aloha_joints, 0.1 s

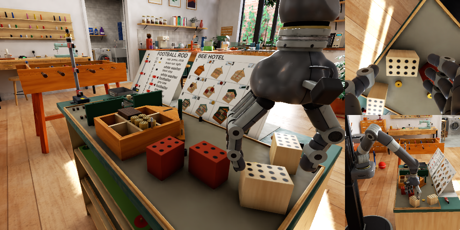R joints 62 44 40 108 -53 51 -133, 509 -262 126, -1 1 -100, -50 87 2, 92, tips 0 -59 176, 30 56 178, 0 57 178, -30 57 178. Torso joints 767. Camera 186 -328 309, 67 65 -36, 69 -72 0
[1.084, 0.776, 0.701, 1.881, -0.933, 0.891, -2.318, 0.61, 0.000, -0.059, 0.176, 0.030, 0.056, 0.178, 0.000, 0.057, 0.178, -0.030, 0.057, 0.178, 0.767]

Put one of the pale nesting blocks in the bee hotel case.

[1.077, 0.801, 0.693, 1.881, -0.956, 0.871, -2.291, 0.57, 0.000, -0.056, 0.176, 0.030, 0.055, 0.178, 0.000, 0.055, 0.178, -0.030, 0.055, 0.178, 0.767]
